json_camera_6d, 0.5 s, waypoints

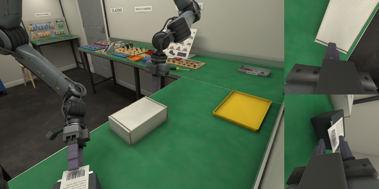R -204 225 473, 26 80 -55, 5 -58 -82, 40. L 58 -25 695, -9 92 37, -85 -27 46, 0. Base. Camera 498, -6 -86 -50
{"right": {"position": [-0.204, 0.225, 0.473], "rotation": [0.964, -0.182, 0.193, 0.054, -0.577, -0.815], "gripper": 0.040}, "left": {"position": [0.058, -0.025, 0.695], "rotation": [-0.524, 0.276, -0.806, -0.847, -0.268, 0.459], "gripper": 0.000}, "base": [0.000, 0.000, 0.000]}

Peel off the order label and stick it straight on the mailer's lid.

{"right": {"position": [-0.204, 0.225, 0.473], "rotation": [0.964, -0.182, 0.194, 0.055, -0.577, -0.815], "gripper": 0.000}, "left": {"position": [0.058, -0.025, 0.695], "rotation": [-0.524, 0.276, -0.806, -0.847, -0.268, 0.459], "gripper": 0.000}, "base": [0.000, 0.000, 0.000]}
